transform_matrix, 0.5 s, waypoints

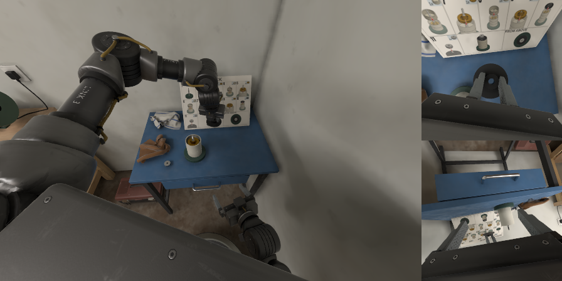R 346 19 870, 67 57 -47, -65 76 0, 110. L 646 175 974, 42 2 -91, 5 -100 0, 30. Base. Head 18 50. Camera 123 23 1454, 61 20 -77, 31 -95 0
right matrix: -0.359 -0.647 0.672 0.346 -0.300 0.762 0.574 0.019 -0.884 0.004 -0.468 0.870; gripper: 0.110
left matrix: 0.905 0.052 0.423 0.646 0.047 -0.999 0.023 0.175 0.424 -0.001 -0.906 0.974; gripper: 0.030
base: 0.000 0.000 0.000
head: 0.313 0.874

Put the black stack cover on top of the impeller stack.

right matrix: -0.360 -0.647 0.672 0.346 -0.301 0.762 0.573 0.019 -0.883 0.004 -0.469 0.870
left matrix: 0.908 -0.030 0.417 0.547 -0.028 -1.000 -0.011 0.234 0.417 -0.002 -0.909 0.984; gripper: 0.025
